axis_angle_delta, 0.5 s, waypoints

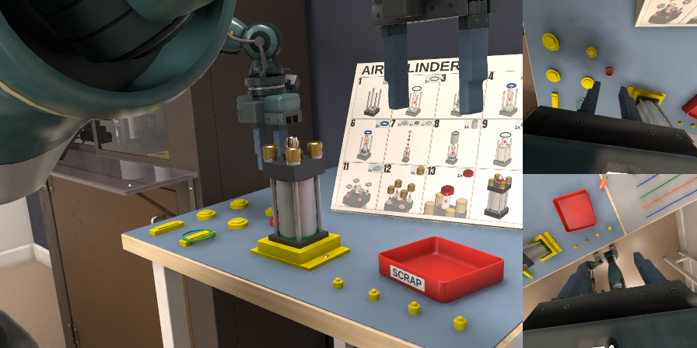R 364 -249 250, 1 -1 -100, -24 -97 0, 82. L 524 156 113, 1 0 -100, 1 -100 0, 34. Base. Camera -113 -530 310, 65 73 -22, 73 -68 -8

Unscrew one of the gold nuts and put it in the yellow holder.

right position: 0.0 0.0 0.0
left position: -2.2 -6.1 10.4; rotation: 0.00 0.01 -1.00 20.8
base: 0.0 0.0 0.0
